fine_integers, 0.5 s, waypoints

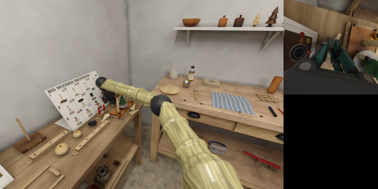R 1040 -314 850, 20 -37 -91, -88 -48 1, 11. Base. Head -31 28. Camera 128 -47 1415, 76 -45 -48, -51 -86 0
104026,-31438,85049,24675,-14548,5446,1135,0,0,0,-5369,4958

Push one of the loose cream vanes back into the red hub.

104574,-31141,84795,24658,-14559,5461,1162,56,0,7,-5352,4966
